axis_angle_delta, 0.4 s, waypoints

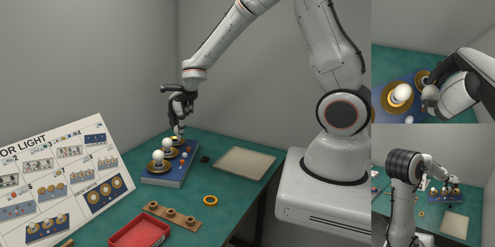R 626 -181 145, -1 1 -100, 70 -72 -2, 35, tips 21 36 177, 34 92 178, 9 94 178, -15 61 79, -31 60 72. Base. Camera 151 775 594, 39 -84 -37, -91 -41 -1

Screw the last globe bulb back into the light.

position: 3.6 -5.9 0.7; rotation: -0.12 -0.09 0.99 4.5; gripper: 2.0; thumb: 0.2 2.0 -0.4; index: -0.1 -0.8 -0.2; middle: 0.0 -0.9 -0.3; ring: 0.0 0.0 0.0; little: 0.1 0.0 0.0
base: 0.0 0.0 0.0
